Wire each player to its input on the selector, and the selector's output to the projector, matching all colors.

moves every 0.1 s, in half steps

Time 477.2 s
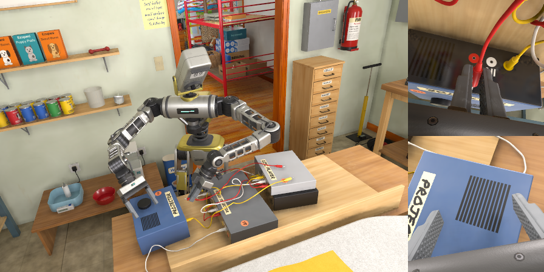C527 R421687463549575456434500425087e373656553 L462701487442579479535500406010e558647531

R488524541 L499546502
R496544518 L500534500
R497544505 L501516498
R499532502
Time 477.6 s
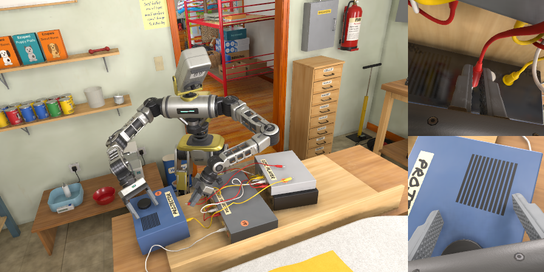C527 R420695467549576457434500425087e368660558 L462707487442579478535500406010e557650531

R500526500
R500520500
hold
R500516500
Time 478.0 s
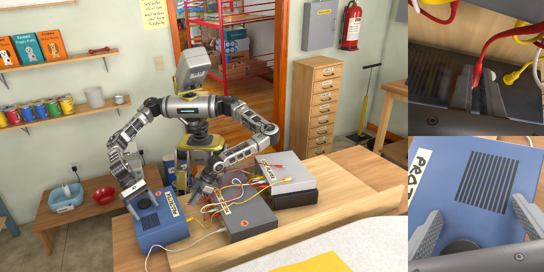C527 R420696467550575457434501425087e368662558 L462707487442579478535500406010e557650531

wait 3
L500502500
L501502503
hold
hold
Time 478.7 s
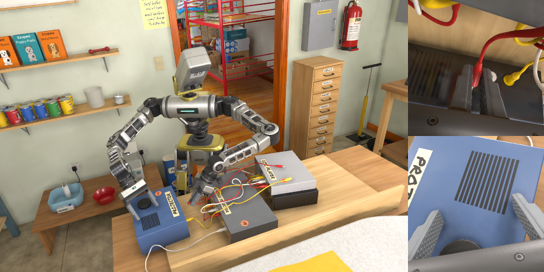C527 R420696467550575457434501425087e368662558 L462707488442579478535500406010e558650531

hold
R500522500
R501526498
hold
hold
